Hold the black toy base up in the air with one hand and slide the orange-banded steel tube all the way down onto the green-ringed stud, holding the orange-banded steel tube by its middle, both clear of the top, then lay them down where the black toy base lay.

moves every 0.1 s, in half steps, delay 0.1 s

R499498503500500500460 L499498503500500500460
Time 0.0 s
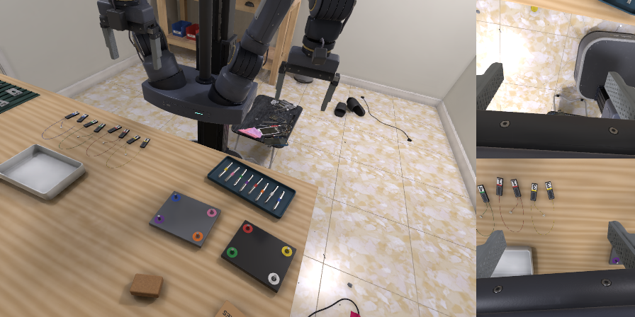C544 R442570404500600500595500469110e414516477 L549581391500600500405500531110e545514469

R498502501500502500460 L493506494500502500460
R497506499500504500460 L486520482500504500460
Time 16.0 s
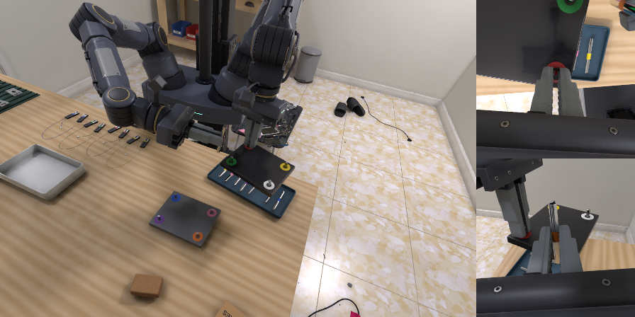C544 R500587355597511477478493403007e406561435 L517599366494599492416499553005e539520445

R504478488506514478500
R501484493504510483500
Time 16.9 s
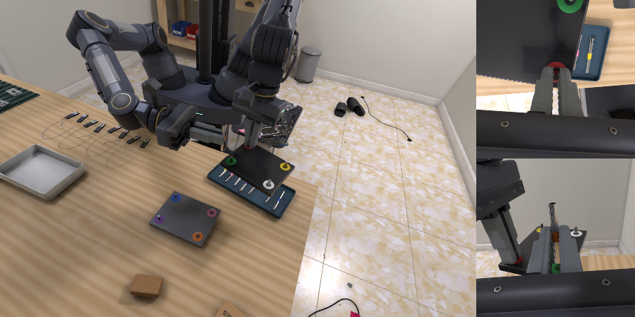C544 R502584352595500469469500405007e405565434 L517599366494599491416500554005e539520445

R524506495502500499500
R514506498
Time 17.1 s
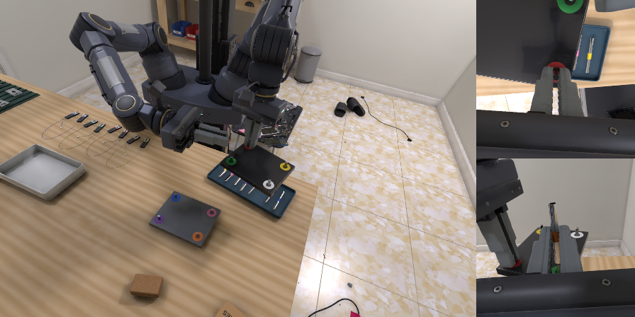C544 R506585351595500469469501405007e408567433 L517599366494599491416500554005e539520445

R503504501
R499504503
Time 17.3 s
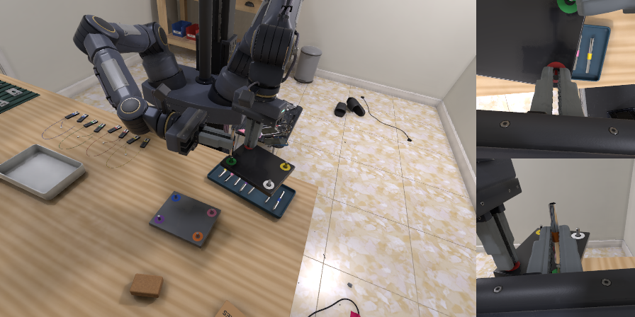C544 R506585351595500469469502405007e408567433 L517599366494599491416500554005e539520445

hold
R500498504
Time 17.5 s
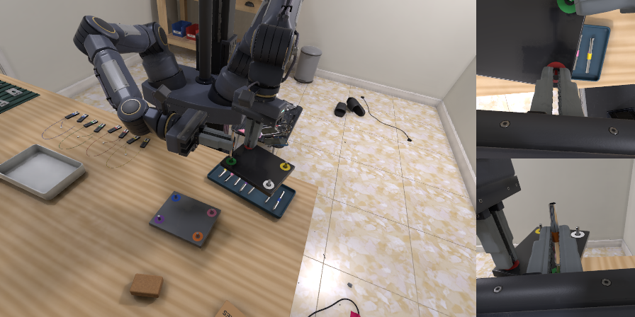C544 R506586351595500469469502405007e408567433 L517599366494599491416500554005e539520445

hold
hold
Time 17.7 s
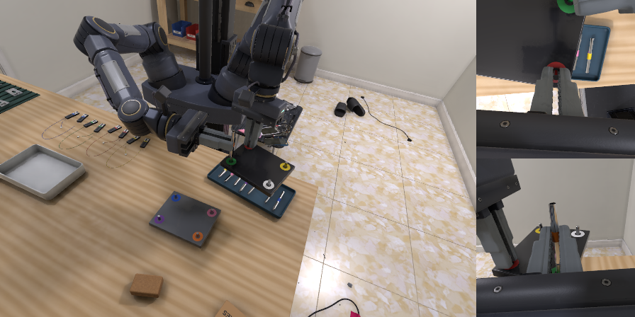C544 R506586351595500469469502405007e408567433 L517599366494599491416500554005e539520445

R499500503
R499502503
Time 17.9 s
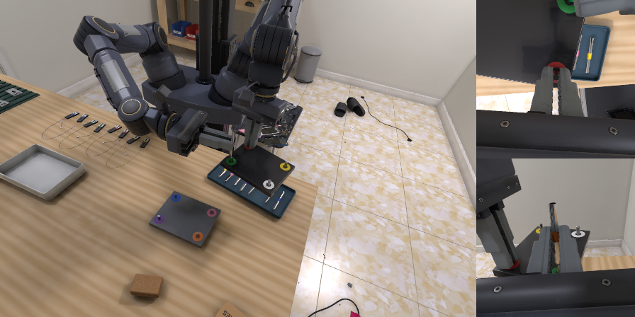C544 R506586351595500469469502405007e408567433 L517599366494599491416500554005e539520445

R499502503
R499502503
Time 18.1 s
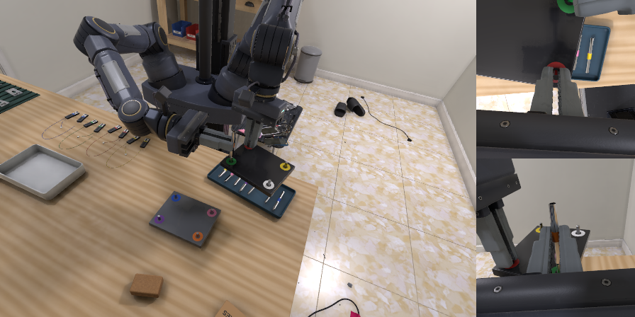C544 R506587351595500469469502405007e408568433 L517599366494599491416500554005e539520445

R499504503
R499504503
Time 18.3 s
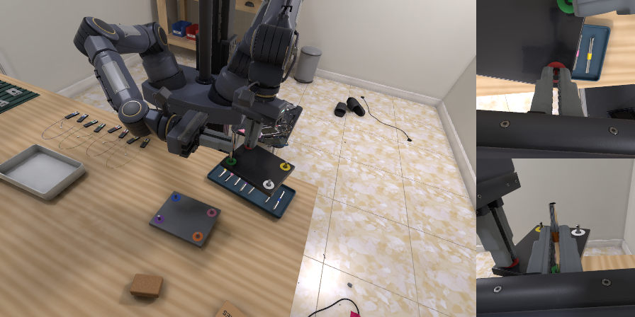C544 R506587351595500469469502405007e408568433 L517599366494599491416500554005e539520445

hold
hold
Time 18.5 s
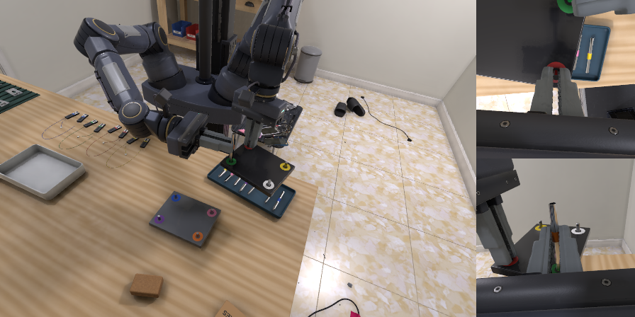C544 R506588351595500469469502405007e408568433 L517599366494599491416500554005e539520445

hold
R499502503
R499506503502500499500
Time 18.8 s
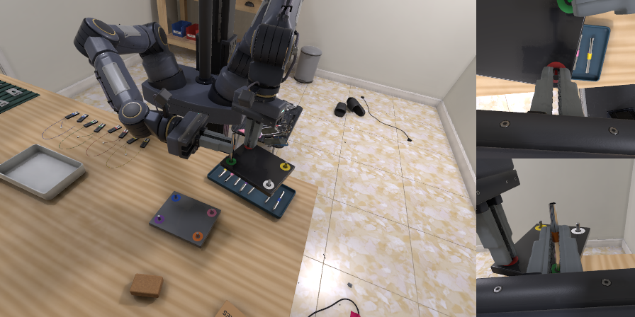C544 R506588351595500469469502405007e408568433 L517599366494599491416500554005e539520445

R499508503
R498508505500500500500
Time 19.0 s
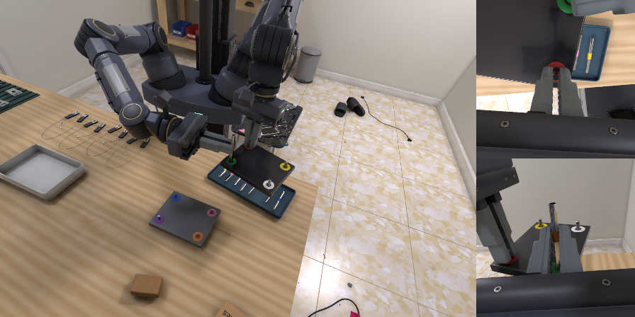C544 R506589351595500469469503405007e408569432 L517599366494599491416500554005e539520445

R498508505
R499508503
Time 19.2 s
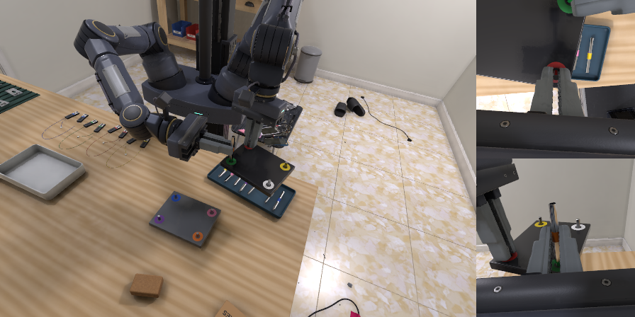C544 R506590351595500469469502405007e408570432 L517599366494599491416500554005e539520445

hold
hold
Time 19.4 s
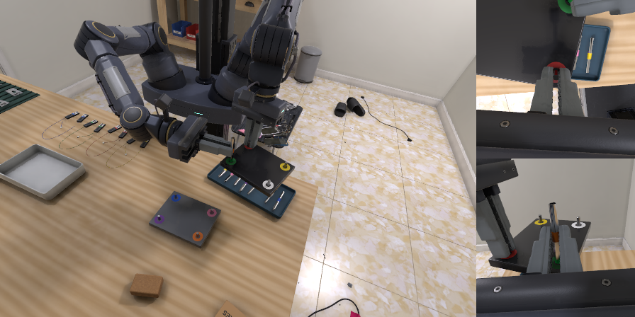C544 R506591351595500469469502405007e408570432 L517599366494599491416500554005e539520445

hold
R499498503500500500523
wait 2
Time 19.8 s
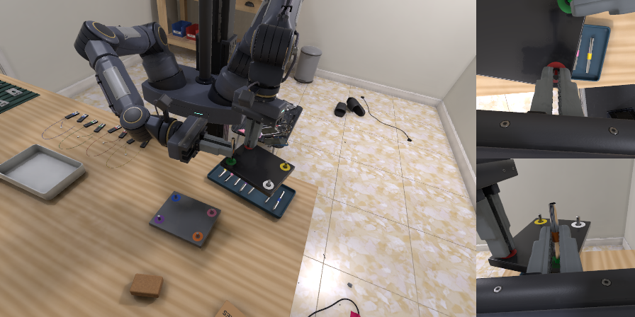C544 R506591351595500469469502405007e408570432 L517599366494599491416500554005e539520445

hold
hold
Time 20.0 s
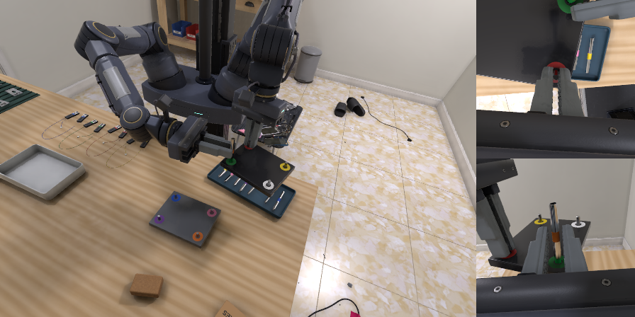C544 R506591351595500469469502405030e408570432 L517599366494599491416500554005e539520445

hold
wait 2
R486498508500500500510
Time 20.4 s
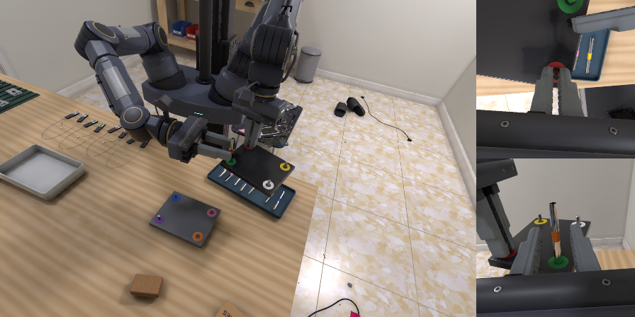C544 R506591351595500469469502405030e408570432 L517599366494599491416500554005e539520445

R473498513
R458494515
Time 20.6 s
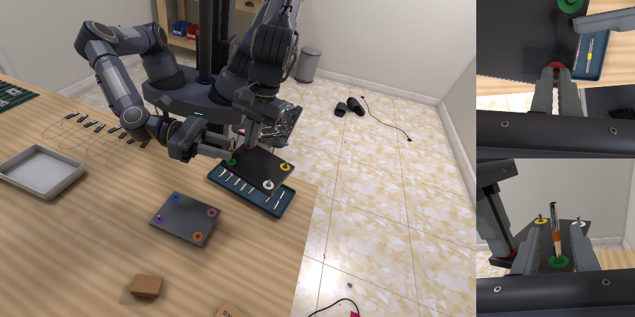C544 R505591352595500469469503405030e405569433 L517599366494599491416500554005e539520445

R449492518 L497498499
R438490523 L496502484500496500500
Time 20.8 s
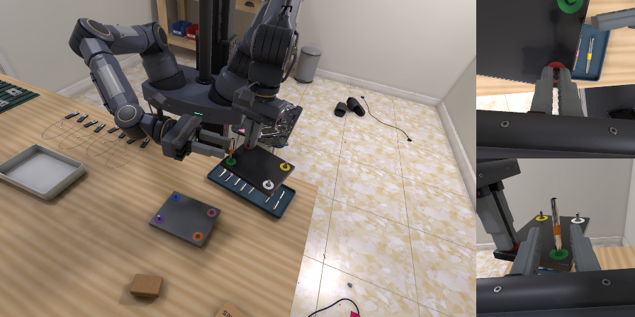C544 R500590353595500469469502405032e400568434 L517599366494599491416500554005e539520445

R429486527 L495508465500494500500
R426482525 L492512447500492500500
